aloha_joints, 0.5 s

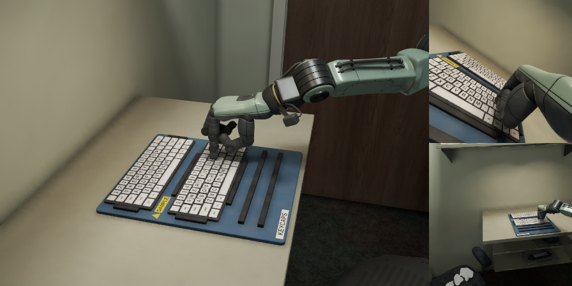R joints -60 2 92 -38 -50 51, 446 443 33, 28 18 -94, 88 35 33, 0, tips 27 53 98, 23 58 149, 8 52 90, -13 48 80. Torso joints 728. Base. Camera -91 1157 537, 53 -70 -47, -80 -61 0
[-1.040, 0.038, 1.607, -0.665, -0.873, 0.896, 0.00, 0.027, 0.053, 0.098, 0.023, 0.058, 0.149, 0.008, 0.052, 0.090, -0.013, 0.048, 0.080, 0.728, 0.000, 0.000, 0.000]

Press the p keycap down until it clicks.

[-1.039, 0.048, 1.546, -0.688, -0.834, 0.935, 0.00, 0.027, 0.053, 0.097, 0.023, 0.058, 0.149, 0.008, 0.053, 0.090, -0.013, 0.048, 0.080, 0.727, 0.000, 0.000, 0.000]
